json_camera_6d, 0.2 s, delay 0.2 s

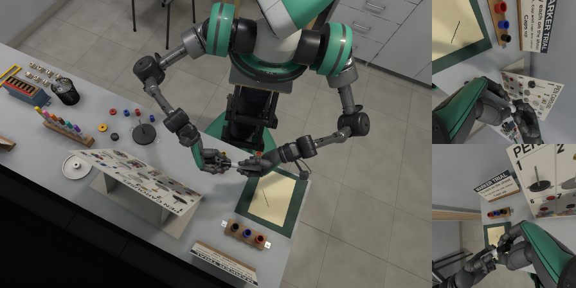R 33 65 891, 94 20 29, -30 87 38, 9, tips 15 36 123, 24 58 125, 5 62 123, -10 43 56, -22 41 51. L 86 75 906, -99 -8 -12, 14 -66 -74, 10, tips 16 -35 124, 24 -59 125, 6 -61 125, -10 -43 56, -22 -42 51. Base. Camera 1072, 7 -44 -90
{"right": {"position": [0.033, 0.065, 0.891], "rotation": [0.175, 0.441, -0.880, -0.303, 0.875, 0.378], "gripper": 0.009, "thumb": [0.015, 0.036, 0.123], "index": [0.024, 0.058, 0.125], "middle": [0.005, 0.062, 0.123], "ring": [-0.010, 0.043, 0.056], "little": [-0.022, 0.041, 0.051]}, "left": {"position": [0.086, 0.075, 0.906], "rotation": [0.024, 0.747, -0.664, 0.143, -0.660, -0.738], "gripper": 0.010, "thumb": [0.016, -0.035, 0.124], "index": [0.024, -0.059, 0.125], "middle": [0.006, -0.061, 0.125], "ring": [-0.010, -0.043, 0.056], "little": [-0.022, -0.042, 0.051]}, "base": [0.000, 0.000, 0.000]}

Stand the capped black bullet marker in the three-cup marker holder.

{"right": {"position": [0.042, 0.065, 0.893], "rotation": [0.177, 0.441, -0.880, -0.289, 0.878, 0.383], "gripper": 0.000, "thumb": [0.018, 0.057, 0.115], "index": [0.021, 0.049, 0.121], "middle": [0.006, 0.049, 0.120], "ring": [-0.010, 0.043, 0.056], "little": [-0.021, 0.041, 0.052]}, "left": {"position": [0.108, 0.076, 0.912], "rotation": [0.022, 0.746, -0.666, 0.154, -0.661, -0.735], "gripper": 0.000, "thumb": [0.016, -0.041, 0.122], "index": [0.023, -0.056, 0.124], "middle": [0.006, -0.057, 0.124], "ring": [-0.010, -0.043, 0.057], "little": [-0.022, -0.042, 0.051]}, "base": [0.000, 0.000, 0.000]}
